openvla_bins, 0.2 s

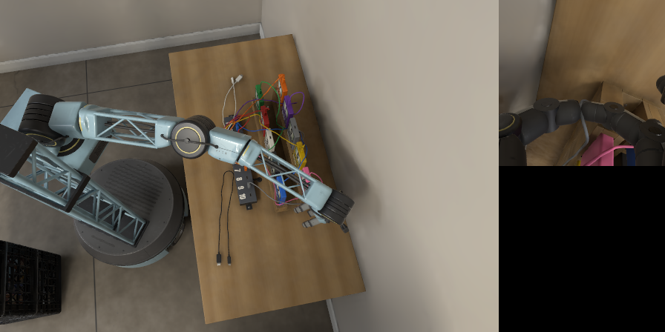R 271 140 1329, 7 8 99, -86 51 2, 0, tips 0 -12 158, 30 95 176, 0 7 161, -30 95 176. Base. Camera 1420, 0 -35 -94

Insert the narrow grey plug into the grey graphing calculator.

128 131 127 128 128 128 0 128 128 128 128 128 128 128 128 128 128 128 128 128 128 128
